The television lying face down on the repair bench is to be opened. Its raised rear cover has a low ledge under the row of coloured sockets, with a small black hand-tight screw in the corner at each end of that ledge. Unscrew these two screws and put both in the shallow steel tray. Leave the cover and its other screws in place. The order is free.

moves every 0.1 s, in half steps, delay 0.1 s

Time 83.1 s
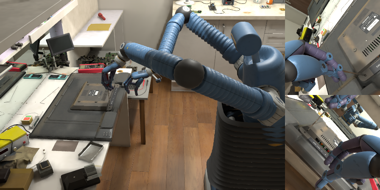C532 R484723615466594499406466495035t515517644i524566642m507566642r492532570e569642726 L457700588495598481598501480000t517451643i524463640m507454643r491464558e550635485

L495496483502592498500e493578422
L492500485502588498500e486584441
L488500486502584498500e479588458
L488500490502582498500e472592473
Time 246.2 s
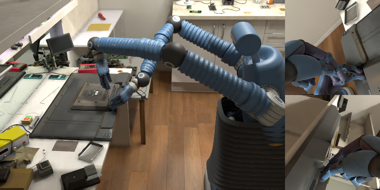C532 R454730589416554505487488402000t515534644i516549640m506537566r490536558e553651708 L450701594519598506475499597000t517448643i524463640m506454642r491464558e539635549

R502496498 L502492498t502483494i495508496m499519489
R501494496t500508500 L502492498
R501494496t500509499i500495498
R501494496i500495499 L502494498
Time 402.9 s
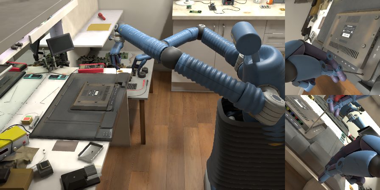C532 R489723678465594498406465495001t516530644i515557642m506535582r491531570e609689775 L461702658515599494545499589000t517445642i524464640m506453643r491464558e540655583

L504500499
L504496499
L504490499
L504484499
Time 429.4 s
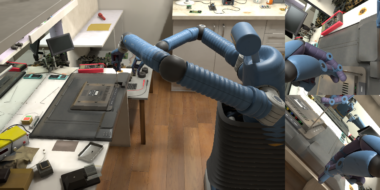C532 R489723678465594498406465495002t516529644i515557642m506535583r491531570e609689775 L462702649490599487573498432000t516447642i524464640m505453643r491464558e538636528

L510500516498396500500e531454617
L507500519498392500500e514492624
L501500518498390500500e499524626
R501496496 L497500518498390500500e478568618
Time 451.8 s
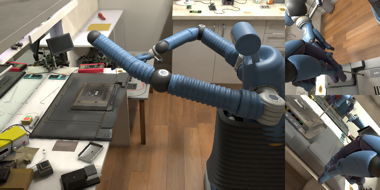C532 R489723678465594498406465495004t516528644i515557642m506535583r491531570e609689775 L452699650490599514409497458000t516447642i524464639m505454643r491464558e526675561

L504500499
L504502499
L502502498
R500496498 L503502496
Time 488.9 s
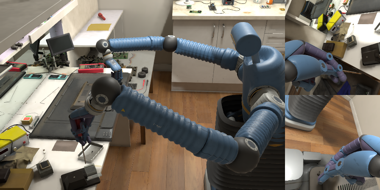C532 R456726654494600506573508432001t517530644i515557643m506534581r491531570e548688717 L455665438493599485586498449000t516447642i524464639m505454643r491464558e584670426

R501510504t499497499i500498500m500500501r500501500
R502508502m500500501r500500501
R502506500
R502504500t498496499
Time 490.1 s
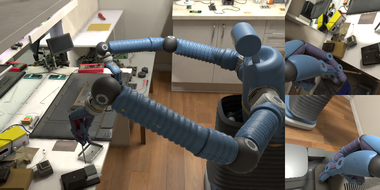C532 R455729655494600506573508432000t517532644i515555642m506534581r491532570e547689718 L455665438493599485586498449000t516447642i524464639m505454643r491464558e584670426

hold
Lt502479492m499522487
hold
hold
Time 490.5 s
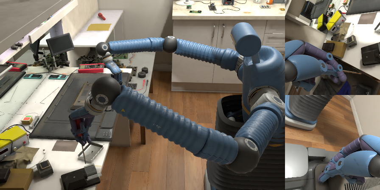C532 R455729655494600506573508432000t516530644i515554642m506534581r491532570e547689718 L455665438493599485586498449000t517448642i524464639m506454643r491464558e584670426

Rt499503499i500496500
Rt499505499i500495500
Rt499505500i500499500m500500499
Rt498505499
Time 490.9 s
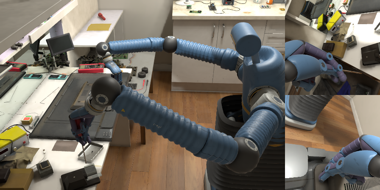C532 R455729655494600506573508432000t517534644i515552643m506535581r491532570e547689718 L455665438493599485586498449000t517448642i524464639m506454643r491464558e584670426

Rt499503500i501495498m501500498r500500499
Rm501500496r500501497
Rr500500496
Rm500500496r500501497
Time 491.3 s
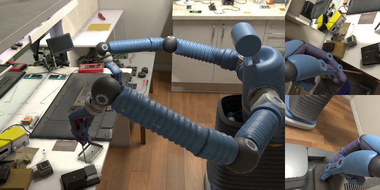C532 R455729654494600506573508432000t517535644i515552642m507535579r491532568e547689717 L455665438493599485586498449000t517448642i524464639m506454643r491464558e584670426

Rm500500496r500500498
Rm500500496
R502496502
hold
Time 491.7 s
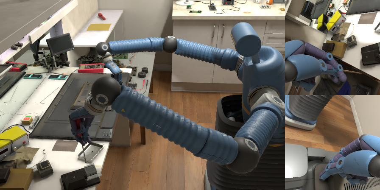C532 R455729654494600506573508432000t517535644i515552642m507535578r491532566e547689717 L455665438493599485586498449000t517448642i524464639m506454643r491464558e584670426

R502494502
R504492503
R504488503
R502488502
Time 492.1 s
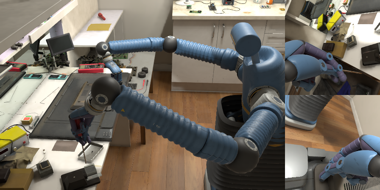C532 R455729655494600506573508432000t517534644i516552642m506535578r491532566e548689718 L455665438493599485586498449000t517448642i524464639m506454643r491464558e584670426

R502490500
hold
L502496502
hold
hold
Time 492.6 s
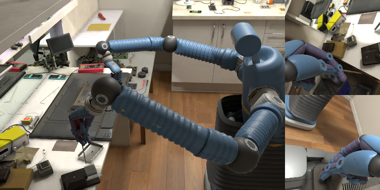C532 R455728655494600506573508432000t517534644i516552642m506535578r491532566e547689717 L455665438493599485586498449000t517448642i524464639m506454643r491464558e584670426

R502486500
R501474496
R498466488
R495468479498502500500
R492472464498510502500e487486467
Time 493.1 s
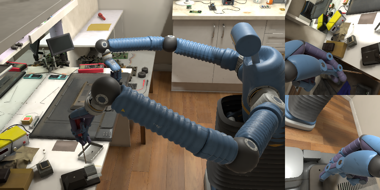C532 R455723653494600506573508432000t517534644i516552642m506535578r491532566e546686715 L455665438493599485586498449000t517448642i524464639m506454643r491464558e584670426

R490476450497518504500
R486480435495522505500
R484488424495524507500
R480494414495526507500e481504456
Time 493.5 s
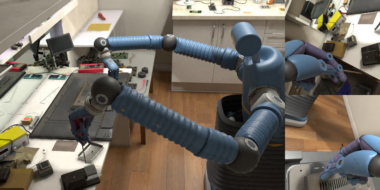C532 R452719641492600504563508423000t517534644i516552642m506535578r491532566e544685709 L455665438493599485586498449000t517448642i524464639m506454643r491464558e584670426

R480494412495526507500e481498454
R483496410495526507500e481500454
R485498410495526507500e481504454
R485498410495526507500e482504452 Lt503477492
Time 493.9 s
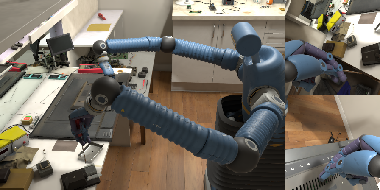C532 R447719622488599503547508412000t517534644i516552642m506535578r491532566e541684702 L455665438493599485586498449000t517448642i524464639m506454643r491464558e584671426

R485494410496526510500e482500450
R487494409496526510500e482498448
R489496409497526508500e485498447
R489496409497526508500e485498445
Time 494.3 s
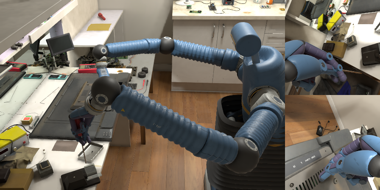C532 R444719603484599504529508405000t517534644i516552642m506535578r491532566e539682693 L455665438493599485586498449000t517448642i524464640m506454643r491464558e584670426

R491494409496526510500e483494442
R493498408498526510500e487492441
R493498408498526510500e488490437
R497496406498526510500e487490433
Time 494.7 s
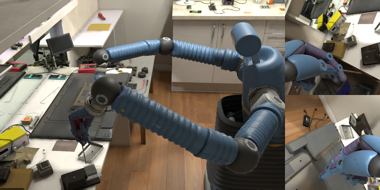C532 R441719584480598506510508401000t517534644i516552642m506535578r491532566e537678683 L455665438493599485586498449000t517448642i524464640m506454643r491464558e584670426

R499498407499524508500e489490429
R499496407499522508500e492484424
R499496409501520508500
R503492407500512510500
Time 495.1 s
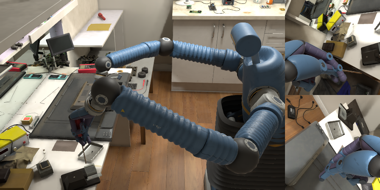C532 R440719564476597509493508401000t517534644i516552642m506535578r491532566e536674669 L455666438493599485586498449000t517448642i524464640m506454643r491464558e584670426

R505498408500504510500
R505498408499500508500e495510410
R505496408499500508500e499504407
R507496408501500508500e502506401
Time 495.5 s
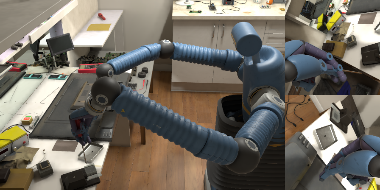C532 R440719544471595510489507401000t517534644i516552642m506535578r491532566e535673653 L455666438493599485586498449000t517448642i524464640m506454643r491464558e584670426

R509494408500500510500e503508399
R511500411500500510500e508510404
R510508418501500508500
R508514430501500506500
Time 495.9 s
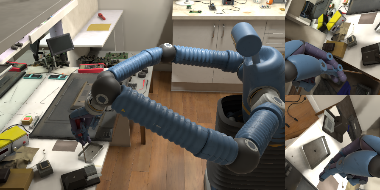C532 R442720525466593511488508401000t517534644i516552642m506535578r491532566e537673636 L455666438493599485586498449000t517448642i524464640m506454643r491464558e584670426

R507522446499500506500
R506530466e499552455
R505534483
R503522494
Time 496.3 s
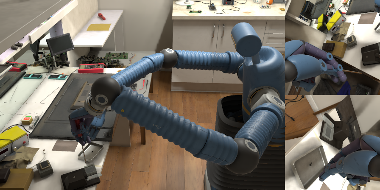C532 R442725515463592511488507401000t517534644i516552642m506535578r491532566e537679629 L455665438493599485586498449000t517448642i524464640m506454643r491464558e584670426

R502504500
hold
hold
hold
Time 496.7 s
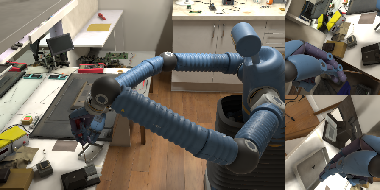C532 R442728514463592511488507401000t517534644i516552642m506535578r491532566e537680629 L455665438493599485586498449000t517448642i524464640m506454643r491464558e584670426

hold
hold
hold
L504494503
R503494505
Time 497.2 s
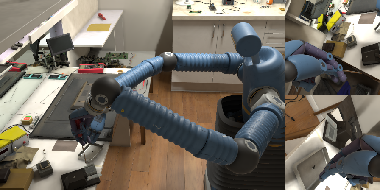C532 R442728514463592511488507401000t517534644i516552642m506535578r491532566e537680629 L455665438493599485586498449000t517448642i524464640m506454643r491464558e584670426

hold
hold
hold
R502514500
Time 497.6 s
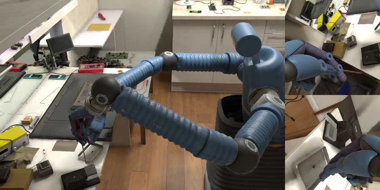C532 R442728514463592511488507401000t517534644i516552642m506535578r491532566e537680630 L455665438493599485586498449000t517448642i524464640m506454643r491464558e584670426

R500532498
R501540496
R501534496
R502526500
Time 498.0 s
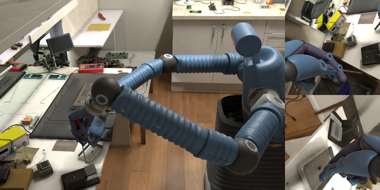C532 R442735513463592511488507401000t517534644i516552642m506535578r491532566e536685629 L455666438493599485586498449000t517448642i524464640m506454643r491464558e584670426

R504518503
R504510503
R504506503
R504504503
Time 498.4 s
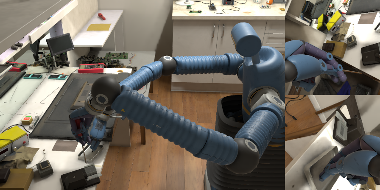C532 R442739513463592511488507401000t517534644i516552642m506535578r491532566e536687629 L455665438493599485586498449000t517448642i524464640m506454643r491464558e584670426

R502502502
hold
hold
hold
Rt499502500i500498500m500500498
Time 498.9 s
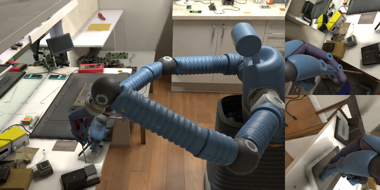C532 R442740513463592511488507401000t517534644i516552642m506535578r491532566e536687629 L455665438493599485586498449000t517448642i524464640m506454643r491464558e584670426

Rt500501500i500501500m500500499
Rt500499500m500500499
Rm500500499
Rt499498500i500501500m500500499
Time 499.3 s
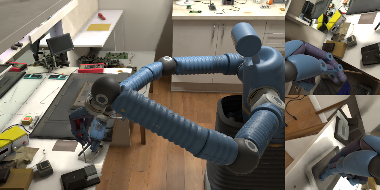C532 R442740513463592511488507401000t517534644i516553642m506535578r491532566e536687629 L455665438493599485586498449000t517448642i524464640m506454643r491464558e584670426

Rt499498500i500502500
Rt499496501i500504500
Rt499495501i500502500m500500501r500500502
Rt498495500r500499504
